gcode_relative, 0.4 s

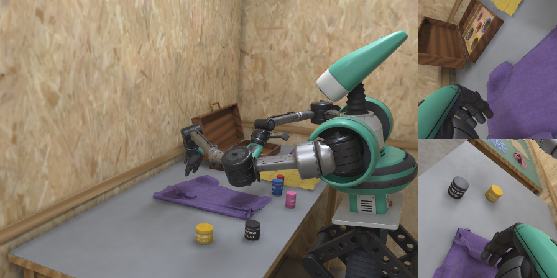R 409 -33 111, 0 0 -100, 16 99 0, 27, tips 15 26 124, 21 68 125, 4 68 125, -12 68 122, -27 70 109. L 660 -12 106, 33 4 -94, -7 100 1, 38, tips 15 -20 124, 21 -73 125, 4 -73 125, -12 -74 122, -28 -75 109. Base. Camera -141 1411 690, 44 -86 -26, -89 -46 2

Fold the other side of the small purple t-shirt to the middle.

T1 G91 G1 X1.1 Y-3.7 Z6.7 A-0.4 B0.1 C-0.3 S27.3
T2 G91 G1 X-1.9 Y1.2 Z5.0 A-0.2 B0.0 C0.0 S38.2
